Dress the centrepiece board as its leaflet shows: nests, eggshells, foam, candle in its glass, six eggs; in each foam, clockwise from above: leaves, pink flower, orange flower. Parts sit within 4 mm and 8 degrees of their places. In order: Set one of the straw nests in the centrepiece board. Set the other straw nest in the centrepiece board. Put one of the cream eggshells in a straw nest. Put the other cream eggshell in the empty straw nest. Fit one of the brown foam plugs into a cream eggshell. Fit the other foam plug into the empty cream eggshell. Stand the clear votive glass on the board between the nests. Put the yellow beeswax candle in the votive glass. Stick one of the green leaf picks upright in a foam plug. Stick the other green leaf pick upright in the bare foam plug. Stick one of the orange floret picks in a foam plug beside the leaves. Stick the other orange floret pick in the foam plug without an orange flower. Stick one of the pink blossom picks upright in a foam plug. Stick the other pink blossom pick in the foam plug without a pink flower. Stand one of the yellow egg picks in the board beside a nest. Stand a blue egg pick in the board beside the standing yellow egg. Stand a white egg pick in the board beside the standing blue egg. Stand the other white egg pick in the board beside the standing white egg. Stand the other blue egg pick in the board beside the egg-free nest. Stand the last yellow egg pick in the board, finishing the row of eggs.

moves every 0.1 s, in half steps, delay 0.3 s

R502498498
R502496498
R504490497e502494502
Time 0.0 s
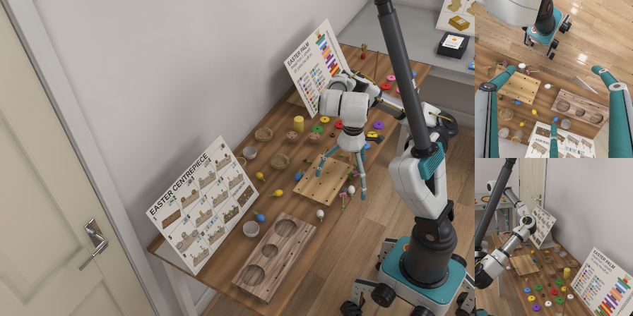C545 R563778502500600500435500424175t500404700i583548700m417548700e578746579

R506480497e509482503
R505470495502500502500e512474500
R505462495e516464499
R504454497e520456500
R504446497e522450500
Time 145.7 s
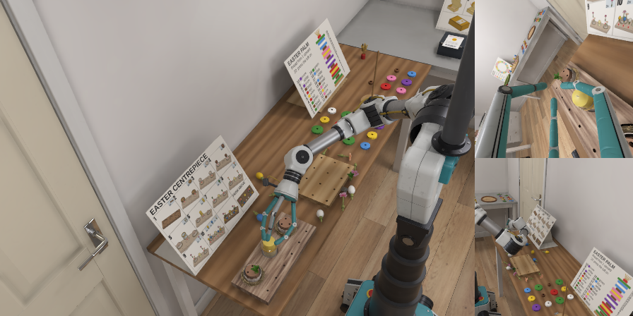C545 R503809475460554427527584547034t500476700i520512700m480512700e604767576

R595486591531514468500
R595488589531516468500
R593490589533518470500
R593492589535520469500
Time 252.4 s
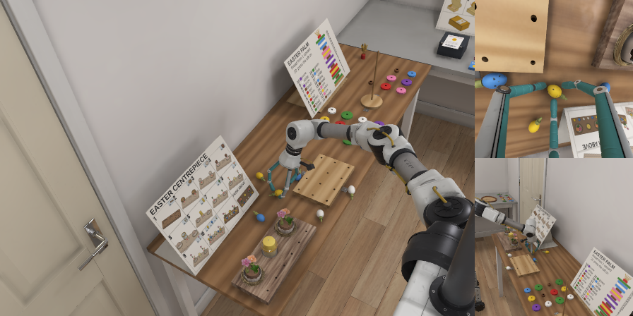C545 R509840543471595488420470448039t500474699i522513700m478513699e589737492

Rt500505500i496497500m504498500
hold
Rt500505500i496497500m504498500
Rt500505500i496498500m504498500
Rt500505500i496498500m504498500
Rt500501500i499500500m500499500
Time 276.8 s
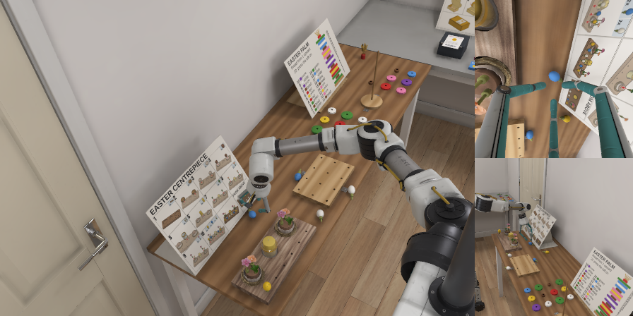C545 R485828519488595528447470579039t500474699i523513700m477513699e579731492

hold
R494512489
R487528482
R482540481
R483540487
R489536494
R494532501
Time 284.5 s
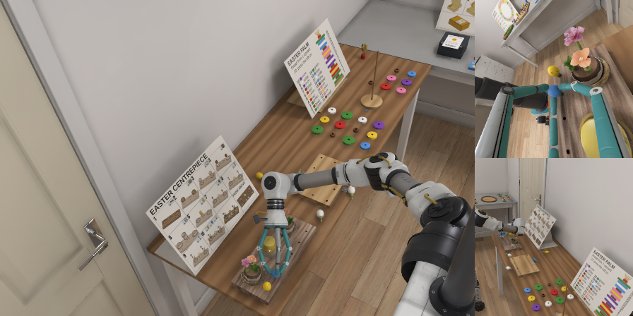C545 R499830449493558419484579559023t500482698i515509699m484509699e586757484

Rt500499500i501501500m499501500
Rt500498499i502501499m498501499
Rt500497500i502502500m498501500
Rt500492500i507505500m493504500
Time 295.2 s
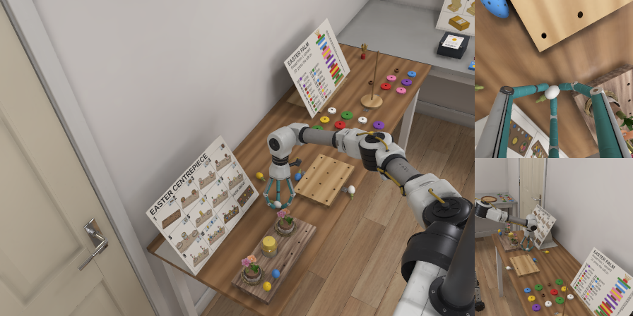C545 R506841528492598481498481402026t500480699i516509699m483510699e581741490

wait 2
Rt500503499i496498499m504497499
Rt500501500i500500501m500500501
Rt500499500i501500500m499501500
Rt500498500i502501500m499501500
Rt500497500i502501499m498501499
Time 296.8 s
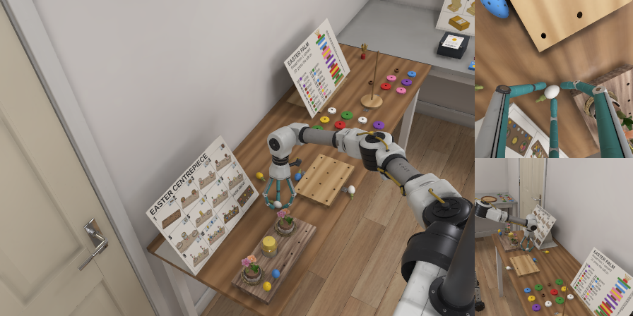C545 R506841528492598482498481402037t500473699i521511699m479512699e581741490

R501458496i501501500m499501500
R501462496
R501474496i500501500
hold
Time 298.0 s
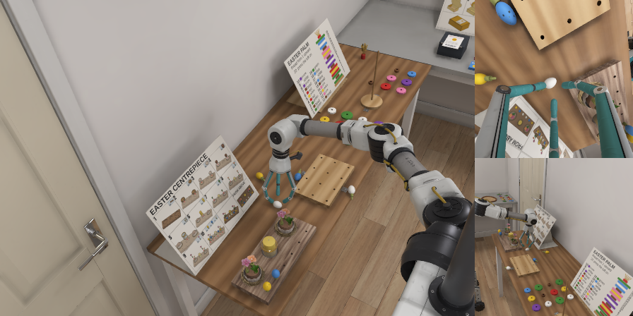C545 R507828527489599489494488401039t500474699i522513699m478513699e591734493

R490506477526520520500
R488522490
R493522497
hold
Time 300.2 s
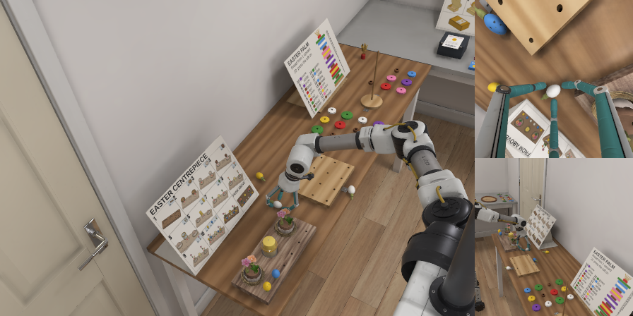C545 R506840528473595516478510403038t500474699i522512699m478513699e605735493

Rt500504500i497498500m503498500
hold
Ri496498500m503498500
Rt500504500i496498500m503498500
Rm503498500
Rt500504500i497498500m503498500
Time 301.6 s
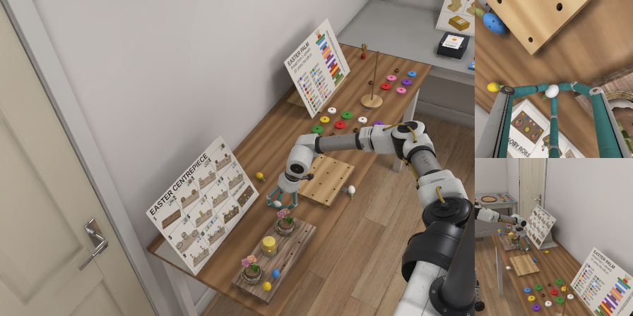C545 R506840528473595516478510403023t500481699i515509699m484510699e605735493

R499464496
R501470496
R499478496
R500486498
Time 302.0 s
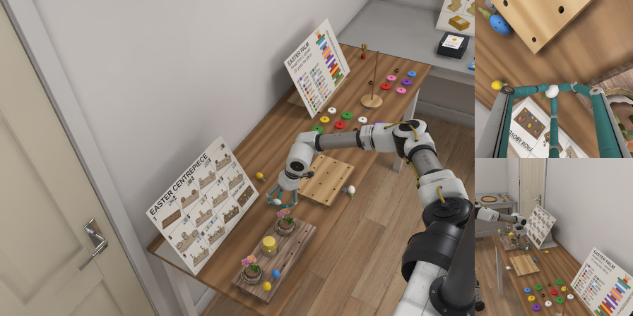C545 R506835528473595516478510403023t500482699i514508699m484510699e606733493

hold
hold
hold
R501478496498502500500
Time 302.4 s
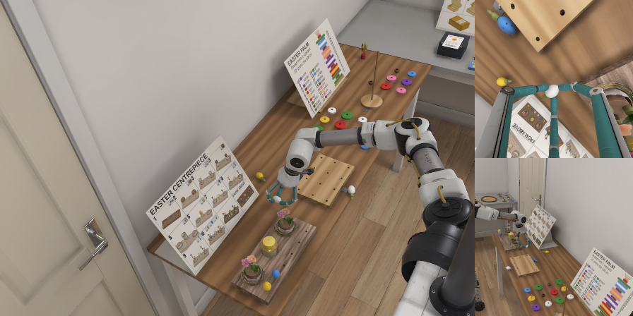C545 R506833528473595516478510403023t500482699i514508699m484510699e607732493

R503456491496506503500
R503426485487516508500
R504406475478526516500
R505394473467538520500m508492497e548468498
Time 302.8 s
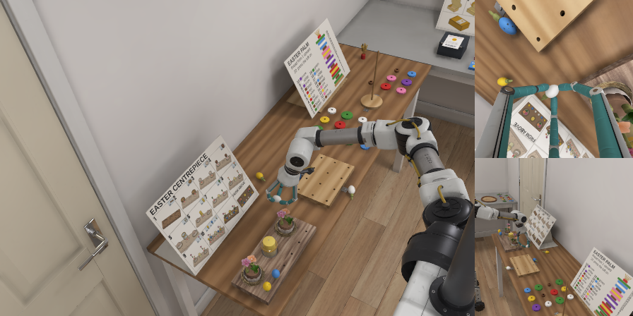C545 R506828527473595515475508403023t500482699i515508699m484510699e608731494

R505392469459544523500e554470495
R505400459454548524500e554474493
R505412448449550523500i493494498
R505426436445552522500
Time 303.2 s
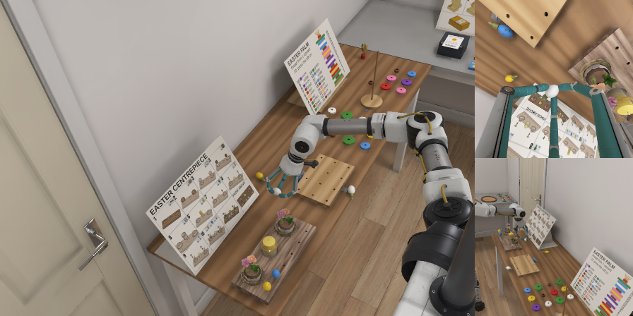C545 R506810522463593503454485413023t500481699i514508699m484509699e616726493

R507444426440552519500
R508460419436552517500
R507474415434550516500
R507486411433548514500
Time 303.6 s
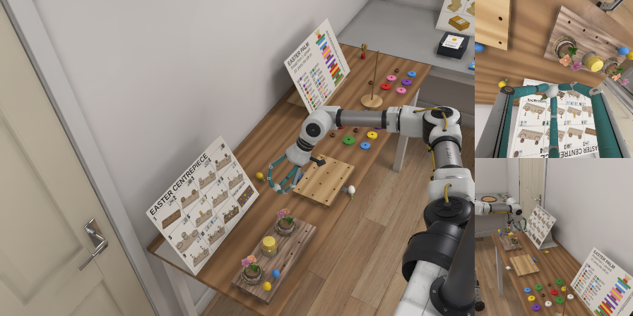C545 R506799512451587489436456437023t500481699i515508699m484509699e626723491

R506494410431544510500
R506502410428542509500
R506508410428540505500
R504516410427538503500
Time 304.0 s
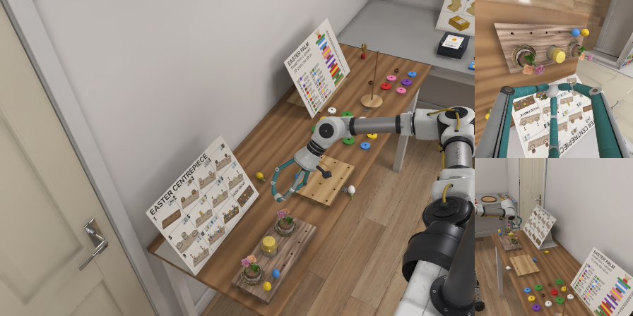C545 R507794493437572471428432488023t500481699i515508699m484509699e635722488

R504522408427534501500
R504538410425530499500
R505552414427528499500
R503574426430524496500
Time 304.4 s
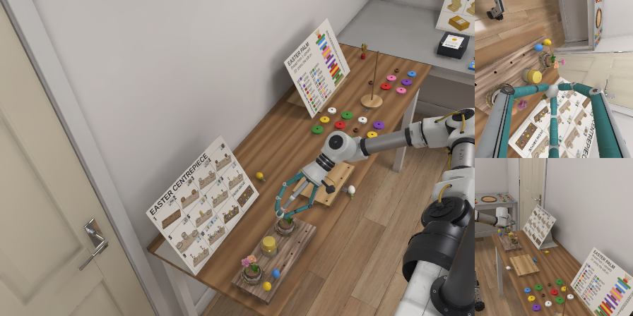C545 R507796478429557459430435530023t500481699i514508699m484509699e640722486

R503592438434520495500
R500600455442516496500
R501598469455512496500e461572499
R501582482471508497500i494493498e465560498
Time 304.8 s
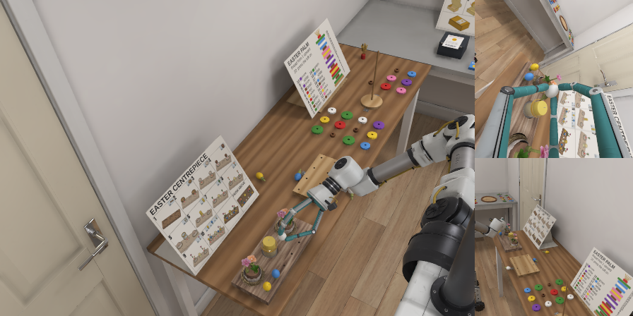C545 R507810463423536448437462567023t500481699i514508699m484509699e638731485

R501560492
R501534496
R502514498
hold
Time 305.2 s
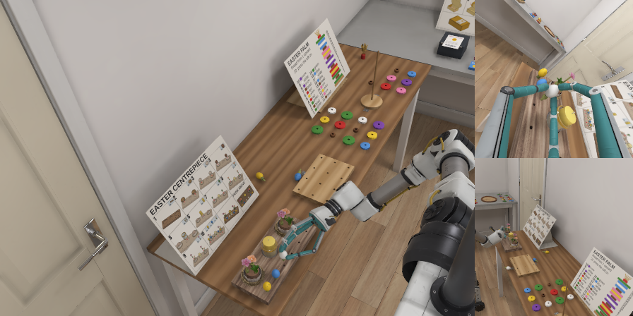C545 R507823460421528446440475576023t500481699i515507699m484509699e632742485

R500498498
hold
hold
hold
R502504500496500503500
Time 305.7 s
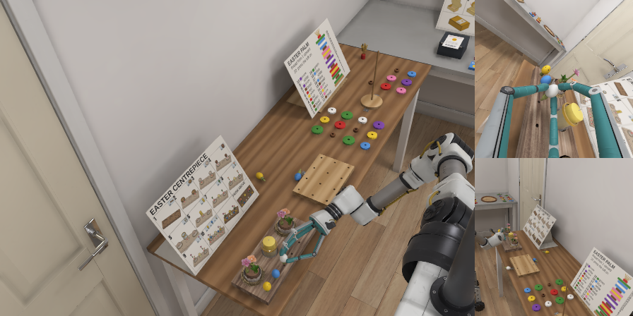C545 R507825460421528446440475576023t500481699i515507699m484509699e631743485

R504512501492500503500i493495497m507491497
R500516500492500503500
R495514497
R495512497
R500510498
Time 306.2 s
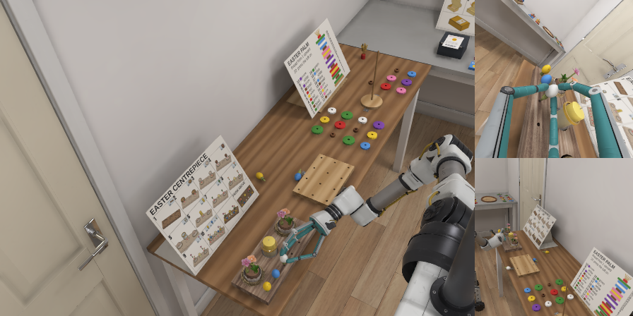C545 R508826461420525445440476576023t500481699i514508699m484508699e630745484

R502514498
R502514498
R502514498
Ri490493497m504493498
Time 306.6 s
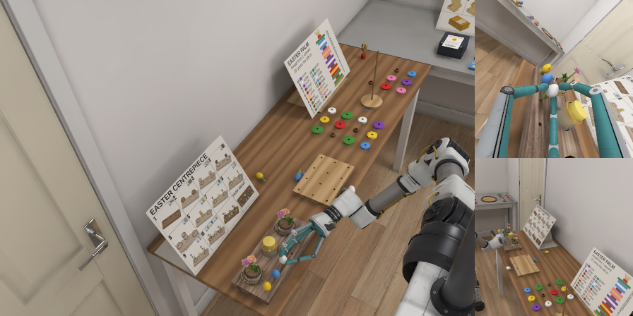C545 R507828460420524445440477577024t500481699i517509699m486508699e629747484

hold
Ri487491496m502494499
Rt500510497
R502502498
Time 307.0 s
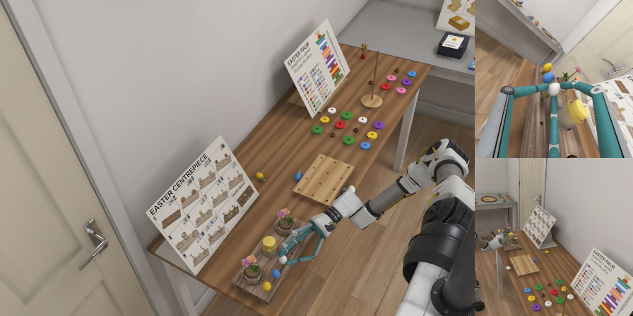C545 R507829461420524445440477577025t500482699i520510700m488508698e628748484

R500492498
R500480498t500508498
R499472496
R499470496i488489495m504496498
R499476496
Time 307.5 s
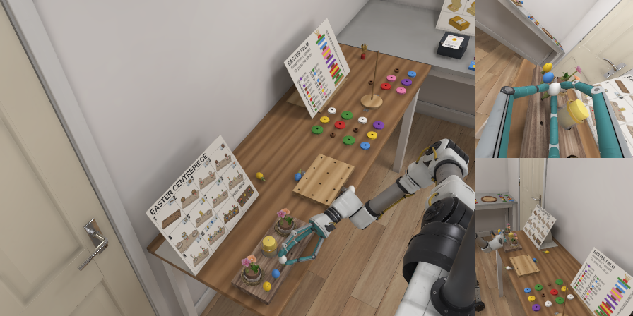C545 R507828461420524445440477577024t500482699i518511700m485507699e629747484

R500482498i489488495m505498498
hold
hold
Rt500507498i491490496m503499499
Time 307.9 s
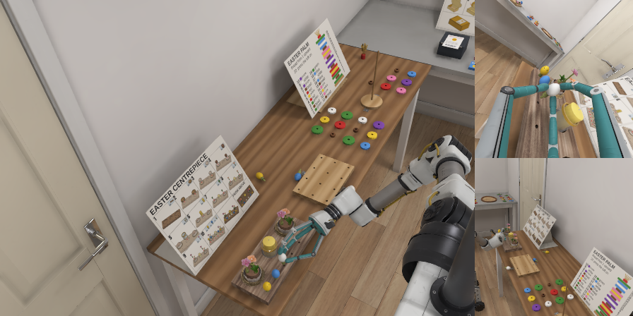C545 R507824461420525445440477577025t500481699i517510700m485507699e630744484

Rt500506499i492492497m502500500
Rt500506498i492494497m503499499
Rt500501500i498503500m504498499
Rt500498502i502505503m500501501
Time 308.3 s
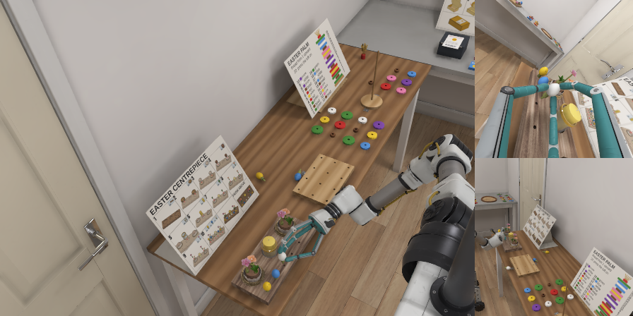C545 R507823461420525445440477577013t500487698i510502697m487507698e631744485

Rt500500502i500503503m501500502
Rt500501502m501500502
Rt500504500i497498500m503498500
Rt500505500i496498500m505497500
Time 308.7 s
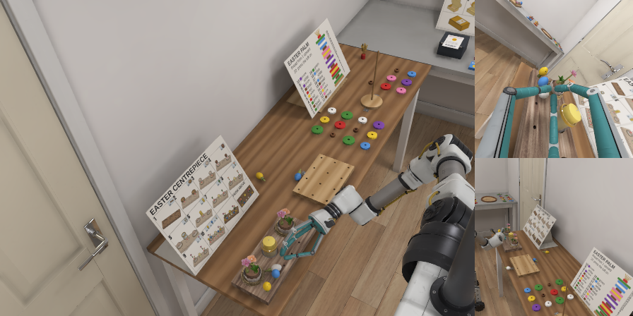C545 R507823461420524445440477577013t500486699i510505698m489507698e631744485

Rt500506500i496498500m505497500
Rt500505500i496498500
R502494498502500500500t500495500i505503500m496502500
R502484498506498501500t500488500i510506500m490506500
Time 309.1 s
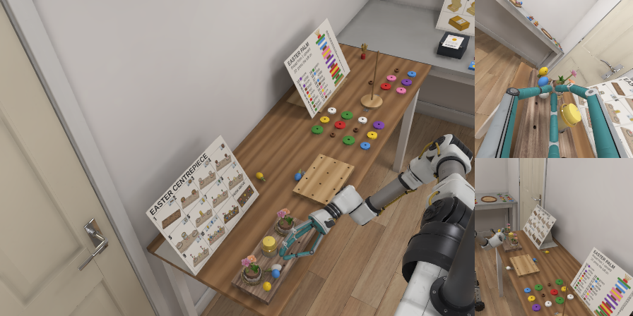C545 R507823461420524445440477577003t500492700i506504699m493504700e631744485

R499474496515496503500t500483500i515508500m486508500
R499472496534492510500t500487500i512507500m488507500
R499474494553486515500i507504500
R501478494568480518500
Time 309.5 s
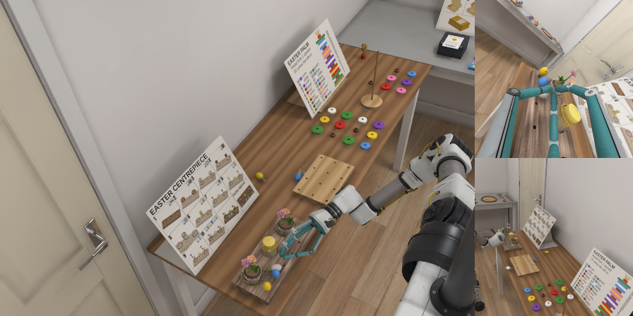C545 R507821461421526445439474575023t500482700i515509700m485509700e631743485

R501478492576474517500
R499480492578470517500
R499480492580466516500
R498482490578464517500
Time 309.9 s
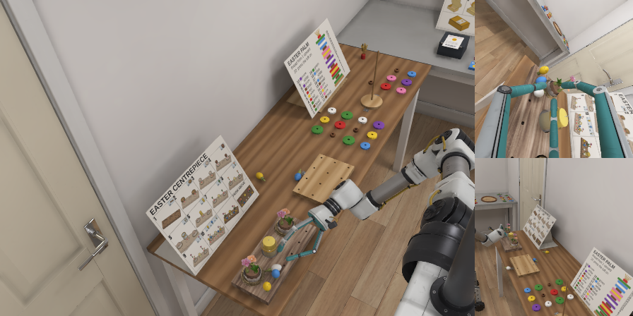C545 R507819460423538449437443552038t500475700i522513700m478513700e635737485

R498484490576460515500
R498486488573458513500
R496488489573454511500
R494490487573450510500
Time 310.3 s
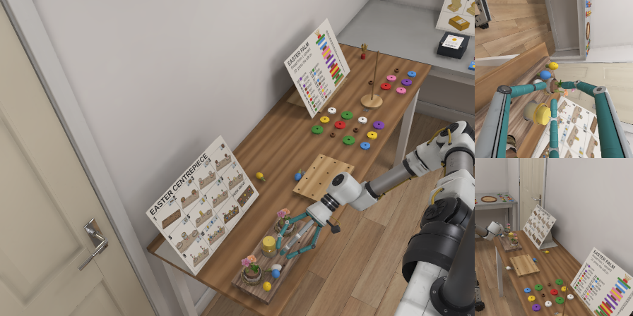C545 R507817459429554455438422504038t500475700i522513700m478513700e636731486

R492494487570448508500
R492498489570446506500
R492502489567444502500
R492504489565442501500
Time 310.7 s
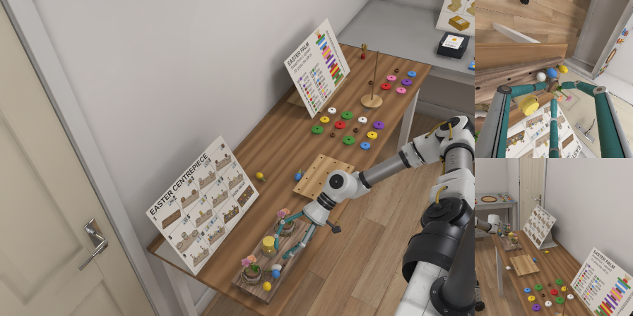C545 R506816458435566462447426459038t500475700i522513700m478513700e633728488

R490506492561442499500
R491506494555446499500
R489508494544456496500
R488516490528472497500
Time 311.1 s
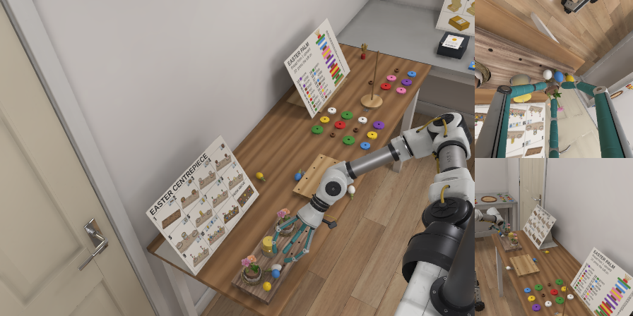C545 R505818457446580473475454415038t500475700i522513700m478513700e626728490

R486520490514486498500
R492516491
hold
R499500496
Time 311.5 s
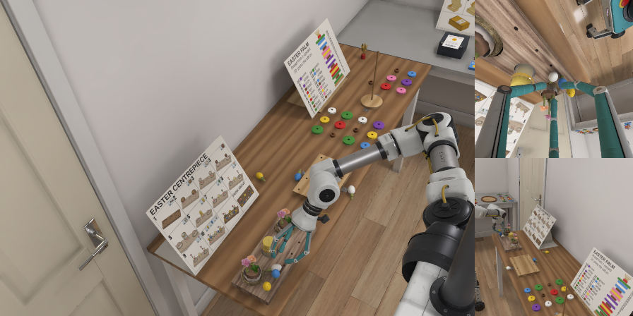C545 R504820457452585479493472404038t500475700i522513700m478513700e619729492

hold
hold
hold
hold
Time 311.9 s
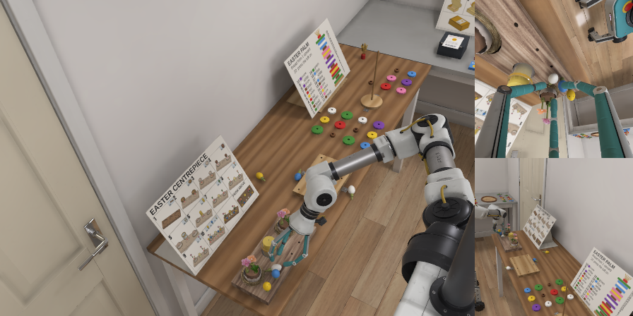C545 R503822457453586479494473404038t500475700i522513700m478513700e618730492

R502514498502500502500e500498500
R504530497
R499540496502502502500
R495542493502502500500
R490538490
R486532490
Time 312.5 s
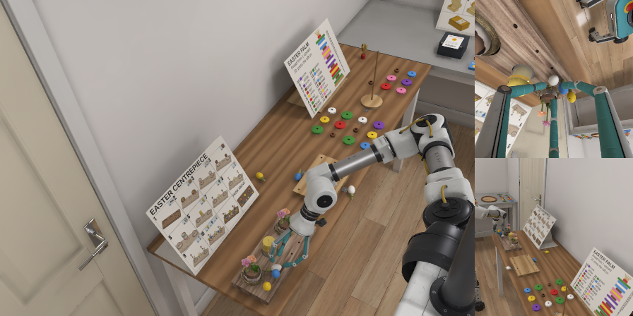C545 R503827457452586480493474404038t500475700i522513700m478513700e617731492

R488524492
R491516494
hold
R497502496
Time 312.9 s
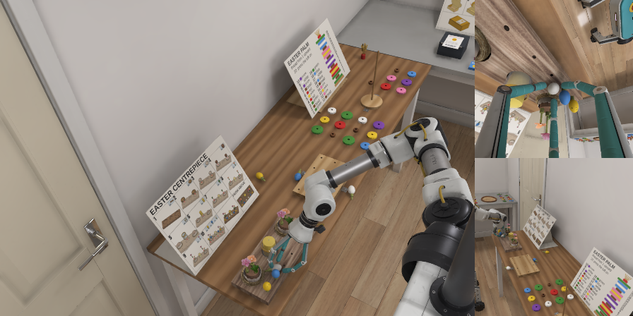C545 R501833456452586481493475404038t500475700i522513700m478513700e613734492

hold
Rt500499500
Ri501500500
Rt500502500i498498500m503498500
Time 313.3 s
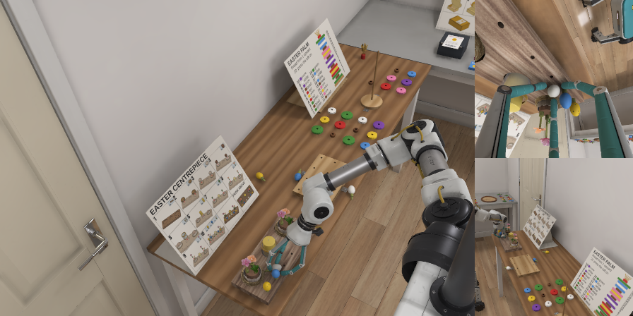C545 R500834456452586481493475403037t500475699i521513699m478513700e612735492

Rt500504500i496497500m505497500
hold
Rt500504500i496497500m505497500
Rt500504500i496498500m505497499
Rt500504500i496498500m501500499
Rt500501500i499500500m502499499
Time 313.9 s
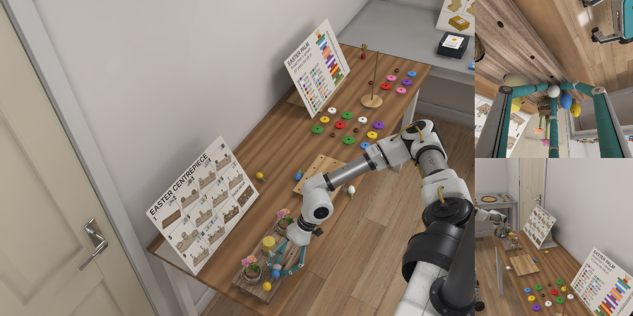C545 R500834456452586481493475403029t500479699i518510699m482510700e612735492

Rt500504499i494496498m507496498
Rt500505498i493495497m510494497
Rt500504499i494496498m507495498
Rm506496498
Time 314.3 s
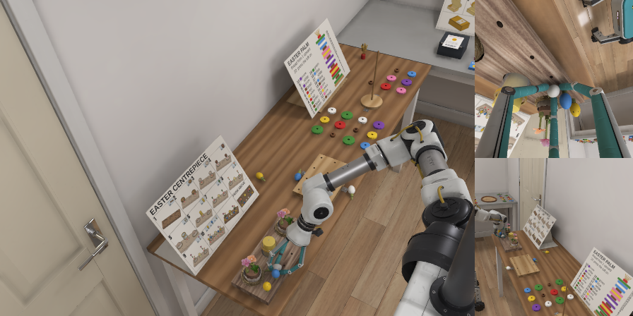C545 R500835456452586481493475404025t500481699i516510700m483510699e612735492

hold
hold
R508482501
R517466505
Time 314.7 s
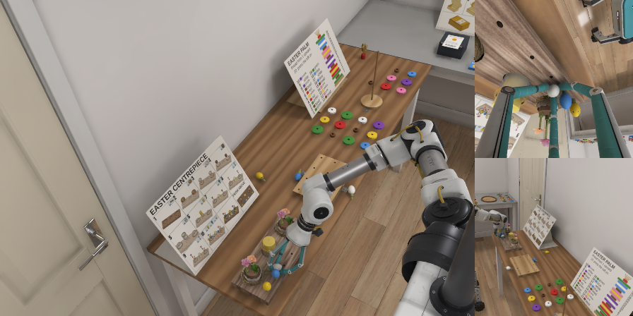C545 R500834456452586481493475404024t500481699i515509699m484509699e612735492

R524446512
R525432518
R517412529
R508400543
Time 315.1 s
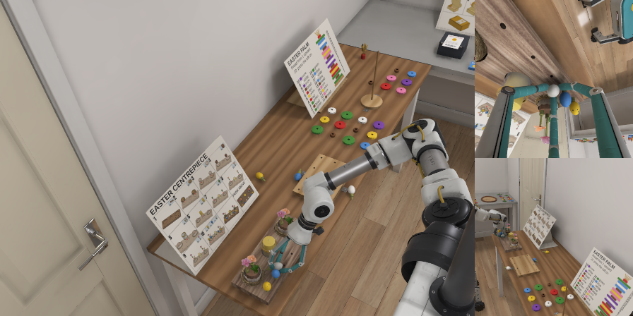C545 R502831457452586481493475403024t500481699i515509699m484509699e616732492

R497402563
R490416581
R485438600
R483456611
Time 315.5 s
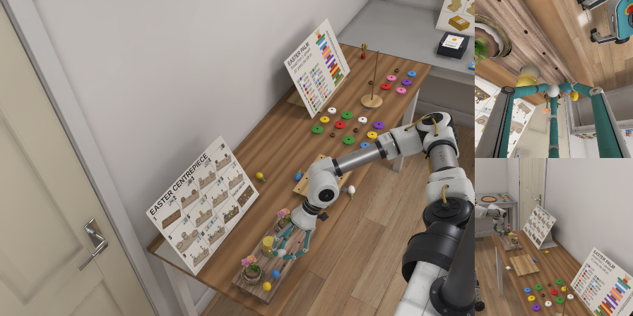C545 R505814465452586481493475403024t500481699i515509699m484509699e623726492

R482476617e489494504
R482486619
R481496621
R483504621
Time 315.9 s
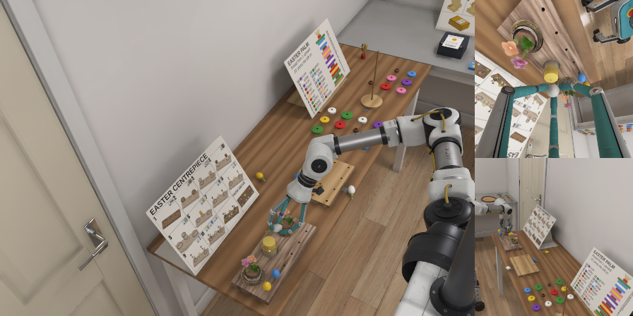C545 R502805484452586481493474404024t500481699i515509699m484509699e623724492

R482518617
R484532615t500505498i495497498m505496499
R485554602502502500500
R487574588
